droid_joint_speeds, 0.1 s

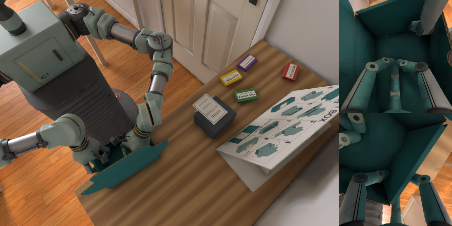R joints 108 21 -106 101 -117 98 -33, 514 -85 24, 18 -11 -98, -15 -98 8, 19, tips 0 -24 144, 10 9 142, -11 9 142. L joints 87 28 -86 81 -89 72 -142, 578 14 15, 3 -62 -78, -98 -17 9, 0, tips 0 10 145, 9 -3 146, -2 -2 142. Torso joints 204. Base. Camera 854 58 804, -37 23 -90, 65 76 -7

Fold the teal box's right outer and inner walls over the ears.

[-0.09, 0.18, 0.15, 0.10, 0.03, -0.16, 0.07, 1.00, 0.000, 0.040, -0.016, -0.031, -0.017, -0.016, 0.030, -0.016, -0.015, 0.00, 0.00, 0.00, 0.01, 0.00, 0.00, 0.00, 1.00, 0.000, 0.000, 0.000, 0.000, 0.000, 0.000, 0.000, 0.000, 0.000, 0.000, 0.000, 0.000, 0.00]
